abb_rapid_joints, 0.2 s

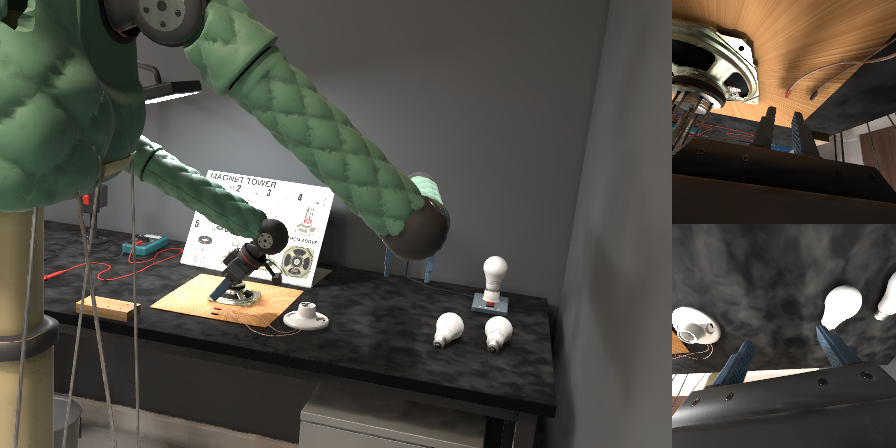R joints 14 49 -16 88 52 -101 1, 660 -597 144, -20 1 -98, 14 -99 -4, 88. L joints 59 -2 -110 75 61 -104 -1, 579 -143 49, 0 61 -79, -100 1 0, 24. Torso joints 931. Base. Camera -1024 -777 659, 95 21 -23, 23 -97 8
T_ROB_R: MoveAbsJ [14.3,48.7,-16.2,87.8,52.2,-101.4,0.9], vmax, fine, tool0;
T_ROB_R: g_MoveTo 87.6;
T_ROB_L: MoveAbsJ [59.5,-2.3,-110.4,75.1,61.5,-103.7,-1.2], vmax, fine, tool0;
T_ROB_L: g_MoveTo 23.5;
Set_torso [931.1];
Set_base [0.0,0.0,0.0];

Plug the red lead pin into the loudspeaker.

T_ROB_R: MoveAbsJ [14.5,49.3,-14.1,82.0,52.5,-100.6,3.1], vmax, fine, tool0;
T_ROB_L: MoveAbsJ [59.4,-2.4,-110.4,75.0,61.3,-103.5,-1.3], vmax, fine, tool0;
